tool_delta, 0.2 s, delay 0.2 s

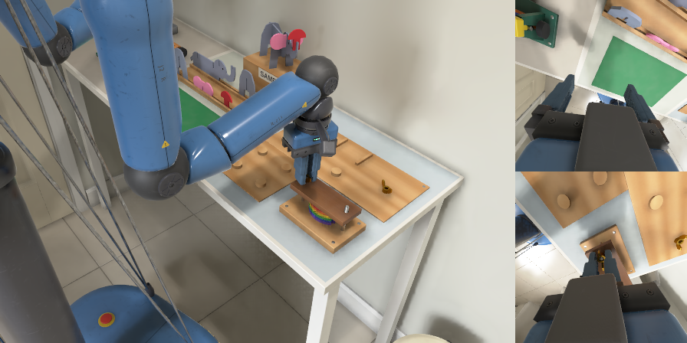R 108 622 724, 0 100 0, 91 0 41, 16. L -310 569 1198, 0 100 0, 81 0 -59, 94. Base. Camera 709, 1 65 76, 100 -1 0

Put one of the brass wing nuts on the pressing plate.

R500500500500500500530 L500500500 B500500500
